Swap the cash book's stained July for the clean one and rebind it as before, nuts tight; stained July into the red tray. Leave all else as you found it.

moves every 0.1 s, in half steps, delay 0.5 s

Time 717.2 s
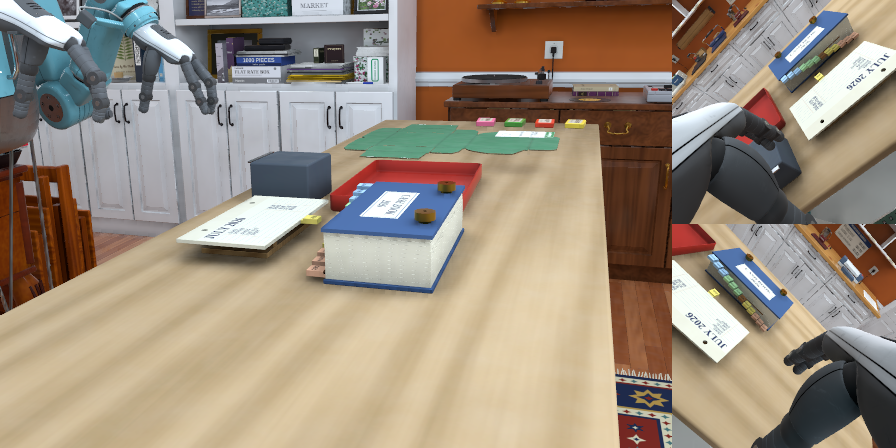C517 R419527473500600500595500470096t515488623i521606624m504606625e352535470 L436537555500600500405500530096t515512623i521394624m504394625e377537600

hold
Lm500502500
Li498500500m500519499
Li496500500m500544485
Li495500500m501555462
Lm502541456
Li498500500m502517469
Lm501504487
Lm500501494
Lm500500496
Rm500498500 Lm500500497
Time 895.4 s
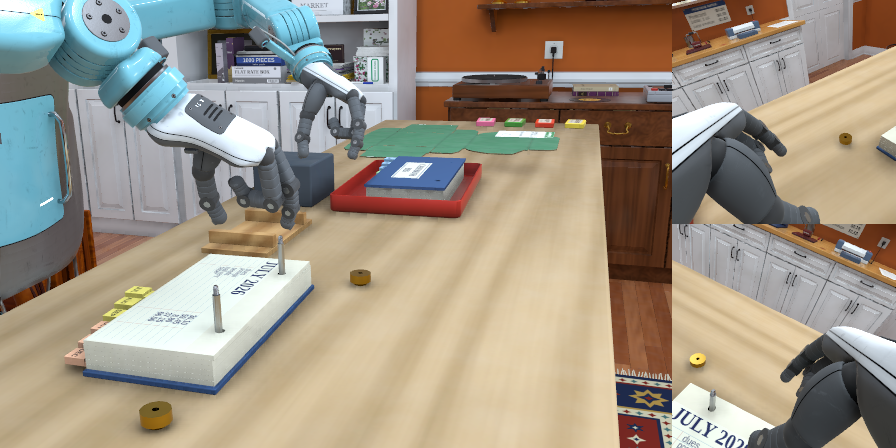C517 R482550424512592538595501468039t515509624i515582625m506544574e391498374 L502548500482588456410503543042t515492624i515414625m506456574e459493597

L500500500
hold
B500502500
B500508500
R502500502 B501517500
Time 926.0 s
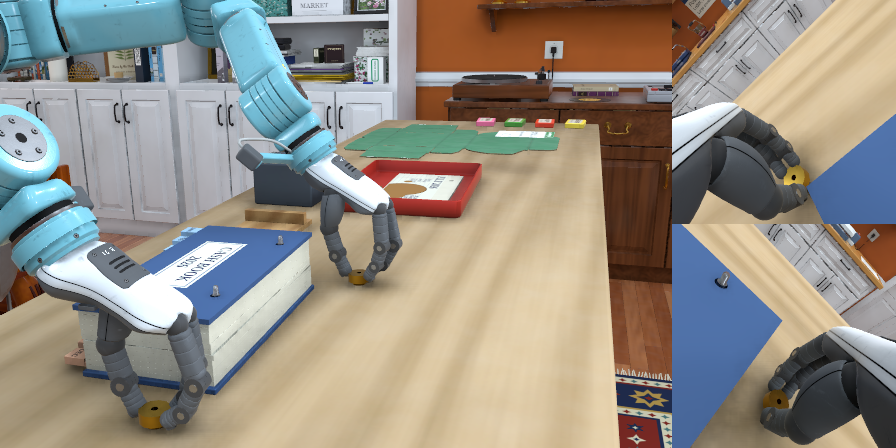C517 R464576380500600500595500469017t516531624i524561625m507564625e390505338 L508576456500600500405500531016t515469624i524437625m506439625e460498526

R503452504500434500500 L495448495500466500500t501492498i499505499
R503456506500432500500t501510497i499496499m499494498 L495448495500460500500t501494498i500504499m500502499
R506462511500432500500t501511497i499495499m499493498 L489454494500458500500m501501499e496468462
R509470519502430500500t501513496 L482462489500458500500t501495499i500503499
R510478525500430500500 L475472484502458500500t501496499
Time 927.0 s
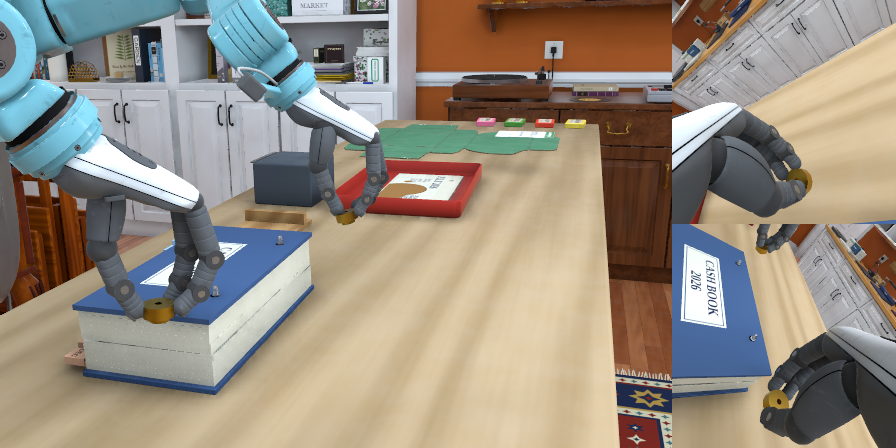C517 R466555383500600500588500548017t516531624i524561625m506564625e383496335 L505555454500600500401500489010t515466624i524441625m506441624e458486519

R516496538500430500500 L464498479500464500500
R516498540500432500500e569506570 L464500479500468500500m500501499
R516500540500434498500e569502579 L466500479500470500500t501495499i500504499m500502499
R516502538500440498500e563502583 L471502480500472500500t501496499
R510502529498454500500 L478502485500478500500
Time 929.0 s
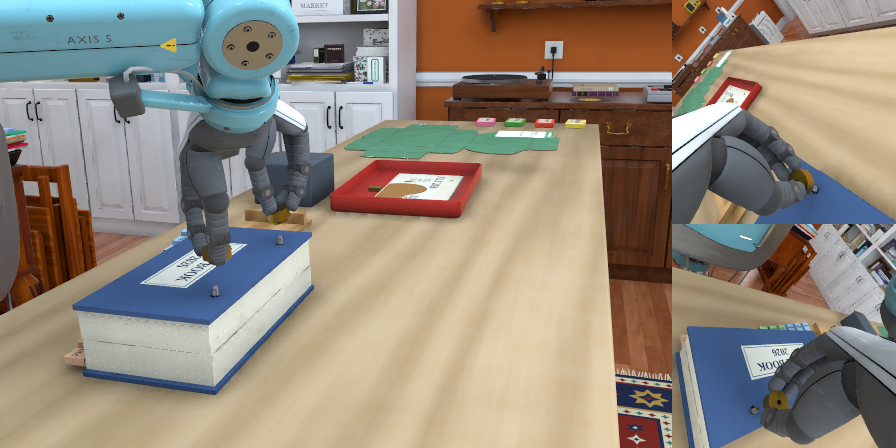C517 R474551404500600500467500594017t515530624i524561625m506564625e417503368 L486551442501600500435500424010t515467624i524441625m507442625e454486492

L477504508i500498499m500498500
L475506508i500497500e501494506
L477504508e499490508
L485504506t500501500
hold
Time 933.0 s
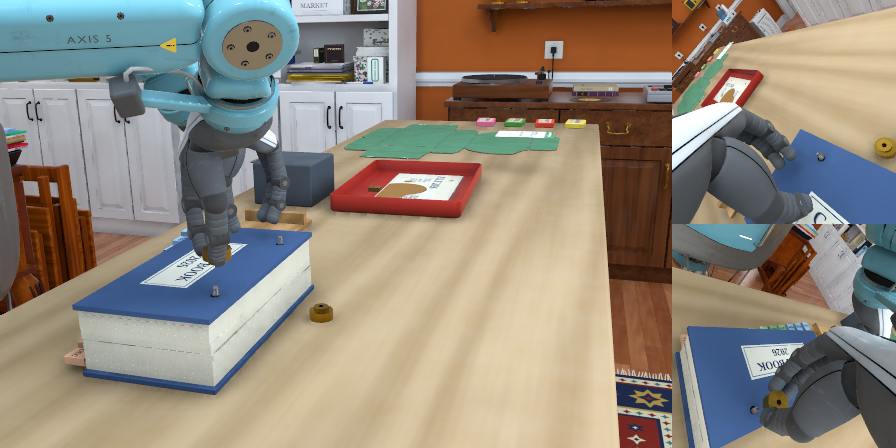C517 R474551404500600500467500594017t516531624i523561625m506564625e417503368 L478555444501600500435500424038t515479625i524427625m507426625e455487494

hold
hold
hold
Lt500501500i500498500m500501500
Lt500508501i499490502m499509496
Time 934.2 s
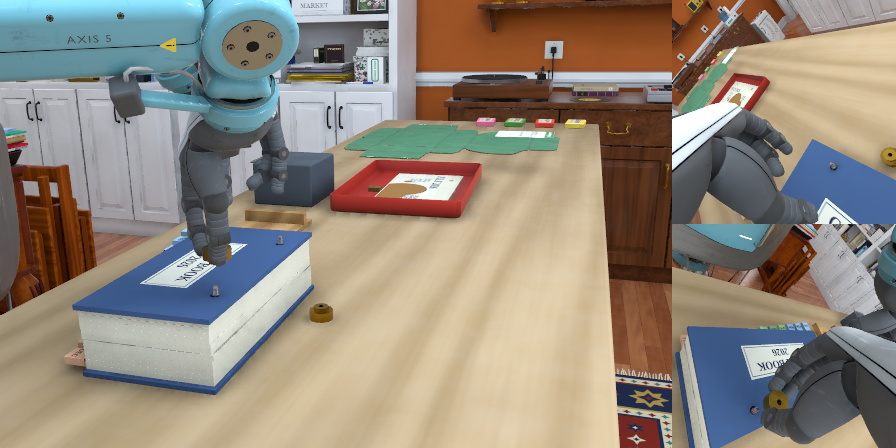C517 R474551404500600500467500594017t515531624i523561625m506564625e417503368 L478547444501600500435500424049t515492626i521411627m505444612e454483495

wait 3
L502500500500506500500t501489502i500512502
L504500497497516496500t501483502i500517502
L509500495493526493500t500484501i500516501
L511502492491536493500t500488500i500512500e503484534
L513502492489542492500t500489500i500511500
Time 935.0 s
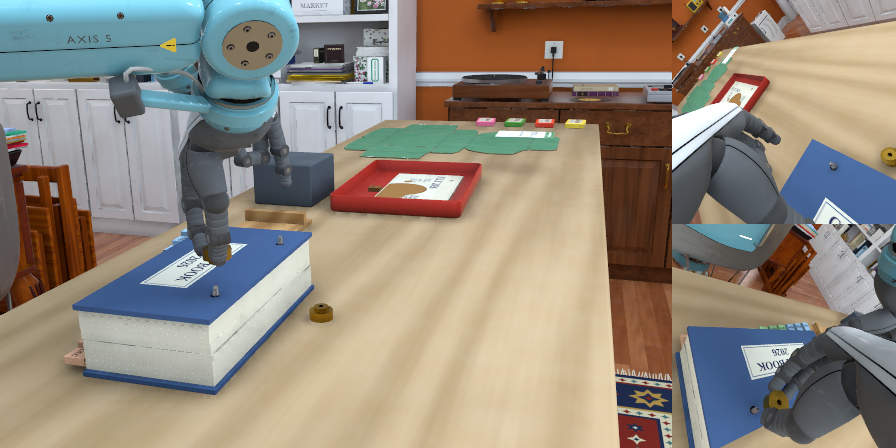C517 R474551404500600500467500594017t515531624i523561625m506564625e417503368 L478547444501600500435500424072t515512623i515395624m506457574e454483495

L515502492487546492500t500486500i500512500
L515502494485546494500t500497500i500503500
L515502494485546494500t501488499i501511499m500500499
L515502492485546494500t500501500i500503500m501500500
L517502491483546496500t500497500i500503500m500500501
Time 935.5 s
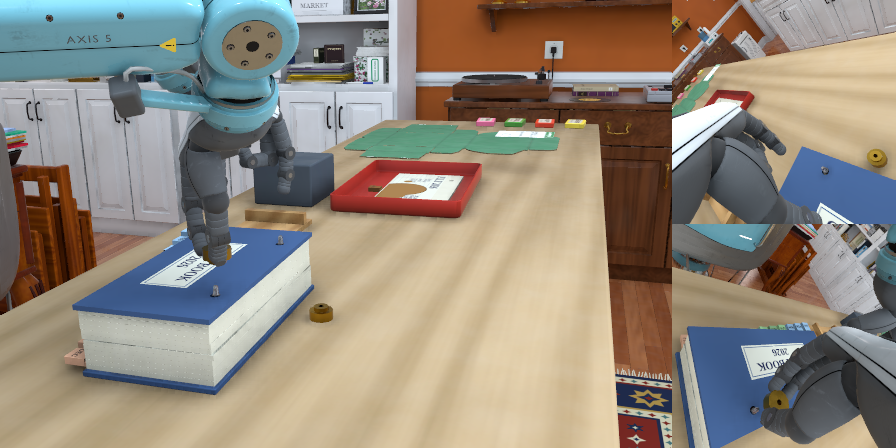C517 R474550404500600500467500594017t515531624i523561625m506564625e417503368 L480548443504600495422500437044t515494624i515414625m506457574e454481499

L517502491484546498500t500494499i500507499m500500501e504512564
L517502493484546498500t501476495i502523494m500500497
L519500491484546500500t500499500i499500500m500500499
L519502491484546502500t499506501i499491501m500500501
Rt501510497 L519504491484544504500t499511502i499486503
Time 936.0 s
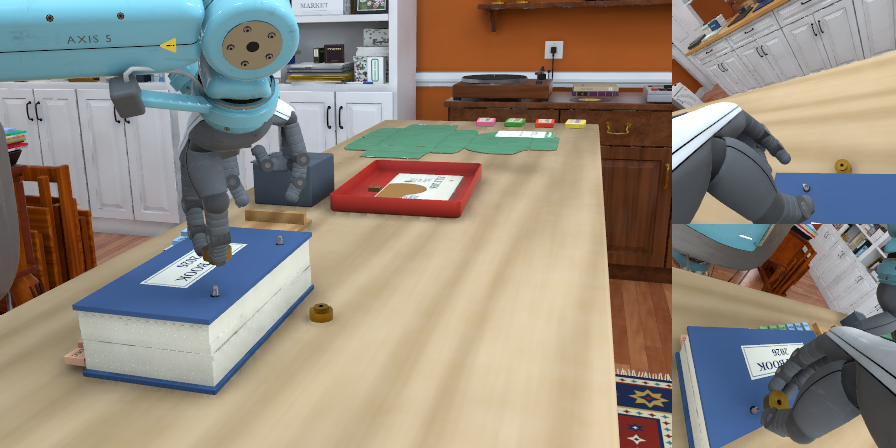C517 R474551404500600500467500594017t515531624i523561625m506564625e417503368 L484548440505598481403500475024t516481624i516428625m506457574e457482514

L517504491485546506500m500500501
L519502491485546506500e499520522
L521502491485546506500
L523502488485546508500
L523504488487546508500
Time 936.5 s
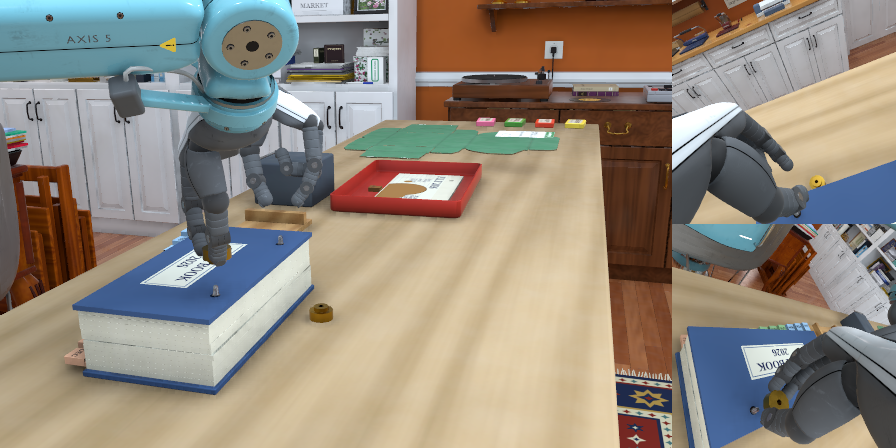C517 R474550404501600500467500594017t515531624i523561625m506564625e417503368 L488548437493594467402500518015t516475624i515433625m506457573e457487529

L520504487487546508500
L518502487487546510500
L518502487490546512500
L518504487492546511500
L514510488493538509500
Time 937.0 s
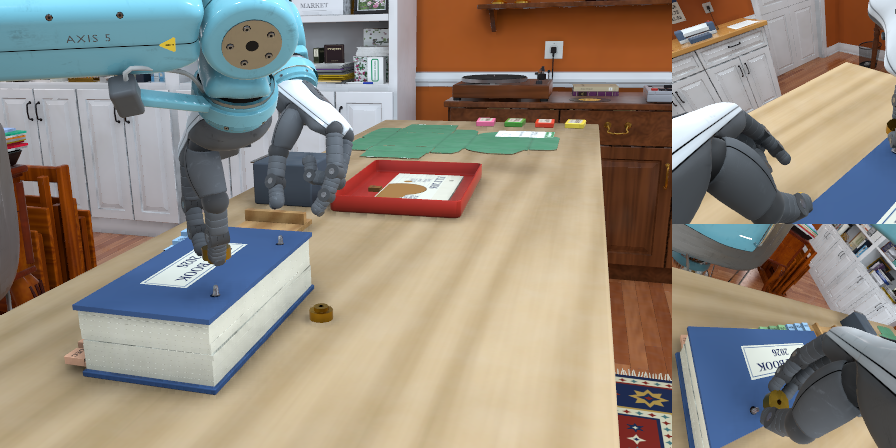C517 R474550404501600500467500594017t515531624i523561625m506564625e417503368 L492549435471588462418498557023t515479624i515427626m506457574e458496534

L513514492495528507500
L510522497497520505500
L504534497499512504500
L500538500500506502500e478508422
L500524502e486504460
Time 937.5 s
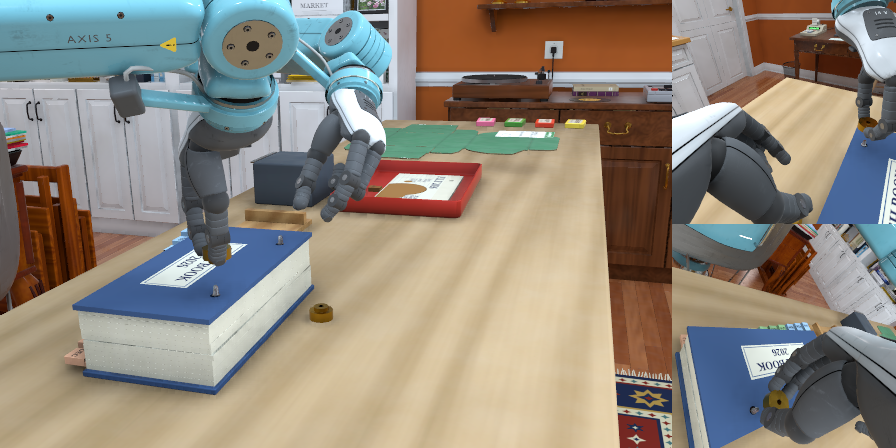C517 R474551404500600500467500594017t515531624i523561625m506564625e417503368 L497549431448580470449499586023t515479624i515427626m506457574e460511518

hold
hold
hold
hold
L506504499500494500500e511508547
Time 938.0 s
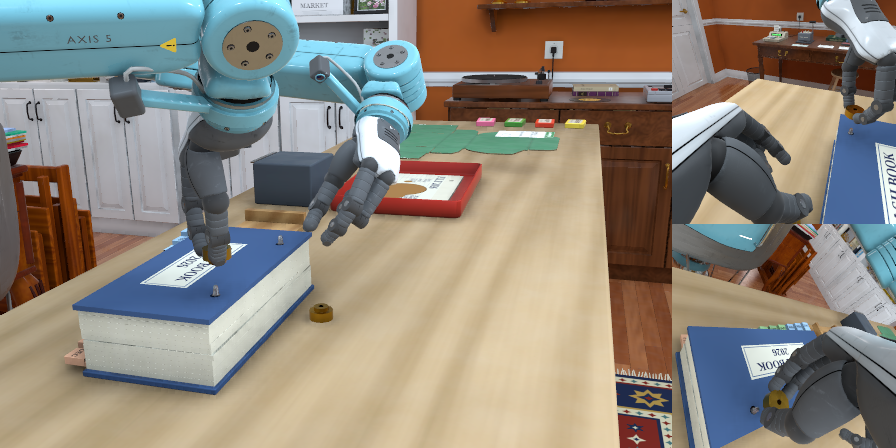C517 R474551404500600500467500594017t515531624i523561625m506564625e417503368 L498556430439576477465500594023t515479624i515427626m506457574e456514492

L502508500500486498500e527516595
L499514504500478498500
L497516505498470498500
L496520503498466498500
L498522502498468498500
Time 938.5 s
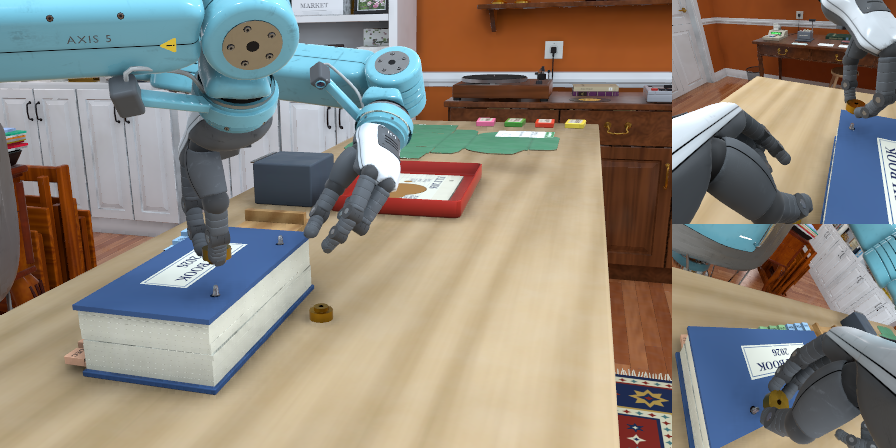C517 R474551404500600500467500594017t515531624i523561625m506564625e417503368 L498557430440576477464500593023t515479624i515427626m506457574e456514491

L498524502496474499500
L496530501498482500500
L498536500500490500500
L500538500
L500536500
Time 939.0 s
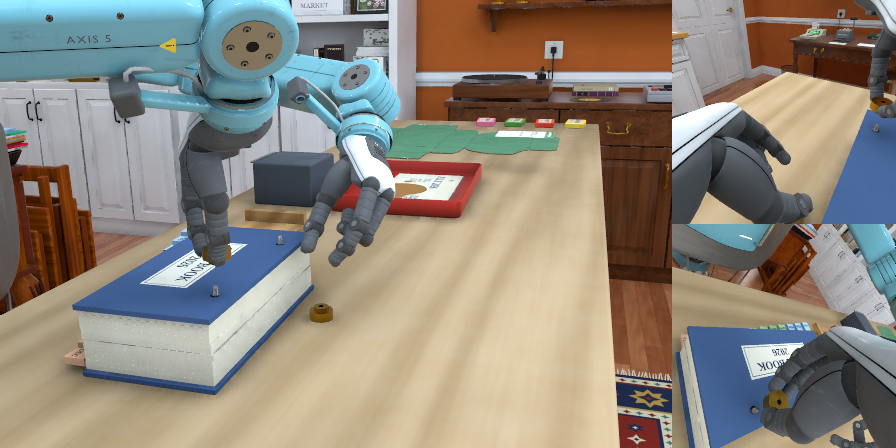C517 R474551404500600500467500594017t515531624i523561625m506564625e417503368 L498561430448577463443501582023t515479624i515427626m506457574e459518516

L500532498
Rt499509497m500493497 L500528500
L500520500
L500514500e499502496
L500508500e502498498
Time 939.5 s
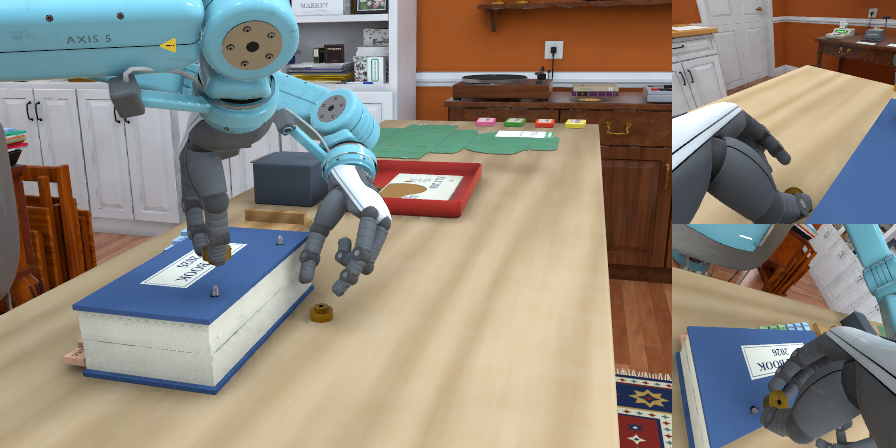C517 R474551404500600500467500594017t515531624i523561625m506564625e417503368 L498570430453577456434502575023t515479624i515427626m506457574e458523523

hold
hold
hold
L500500500
hold
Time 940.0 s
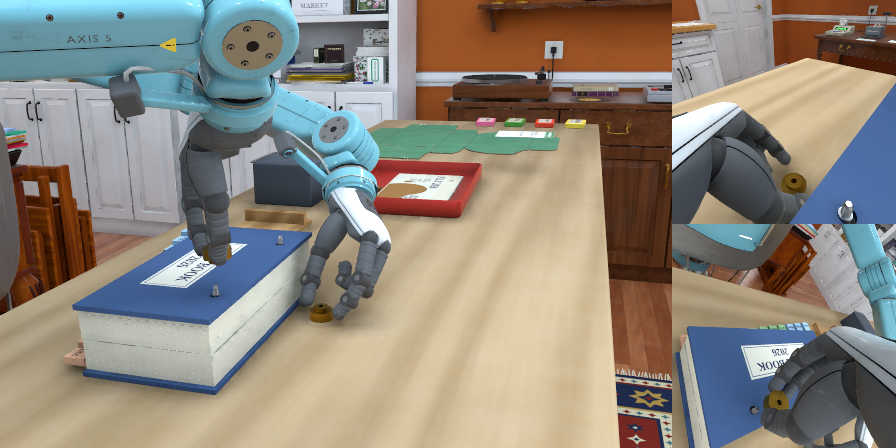C517 R474551404500600500467500594017t515530624i523561625m506564625e417503368 L498576430453577457434502575023t515479624i515427626m506457574e458526521

L500502500
L500504500
L500504500
L502504502
L502504502
L500504500
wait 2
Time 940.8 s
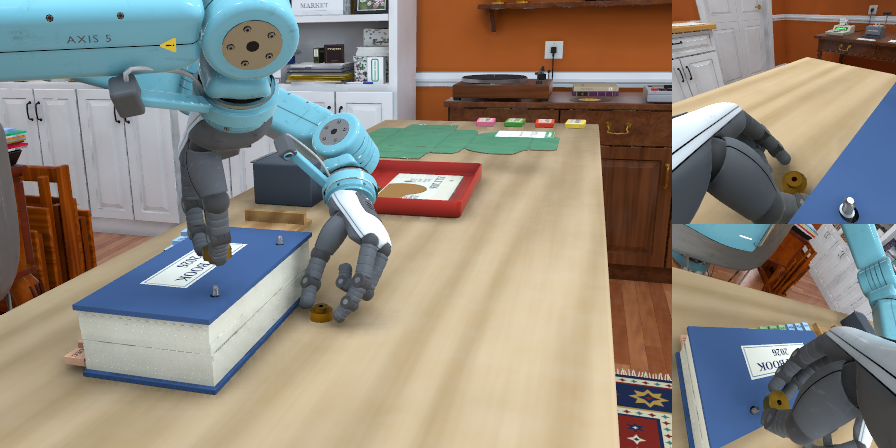C517 R474551404500600500467500594017t515530624i523561625m506564625e417503368 L498577430453577457434502575023t515479624i515427626m506457574e458526521

Rt501510498i500498500 Lt500494500i500506500
Lt500489500i500512500
L500502500t499488500i500512500
Lt499496499i500504499m500500499
Lt499493498i501507497m500500497
Lt500489497i502511496
Lt499492498i501507498m500500497
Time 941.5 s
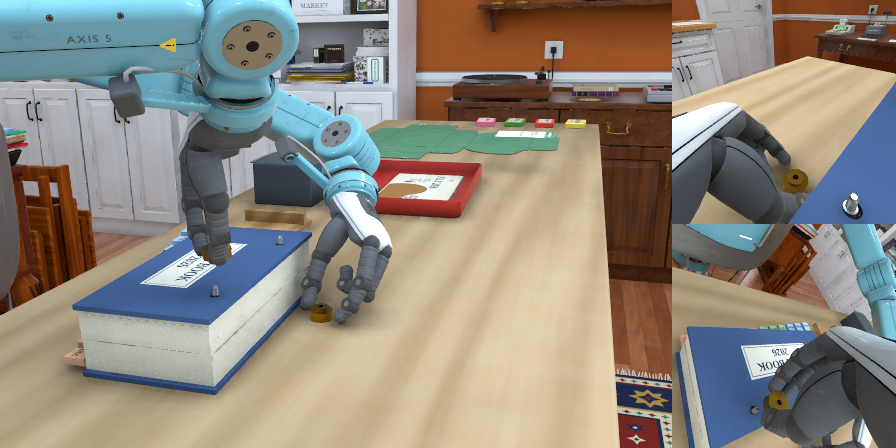C517 R474551404500600500467500594017t515530624i524561625m506564625e417503368 L498577431453577457434502575021t516479624i515428626m506457574e458527521

Lt500491498i501507498m500500497
Lt499495499i500504499m500500497
Lt499496499i500503499m500500497
Lm500500497
Lm500500497
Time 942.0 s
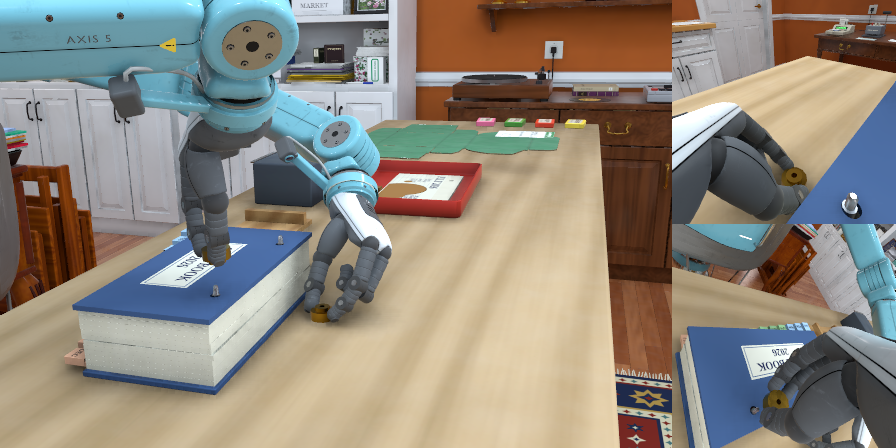C517 R474551404500600500467500594017t516531624i524562625m506564625e417503368 L498577430453577457434502575010t516472624i516437625m506457572e458527521

L500500500
hold
hold
hold
hold
hold
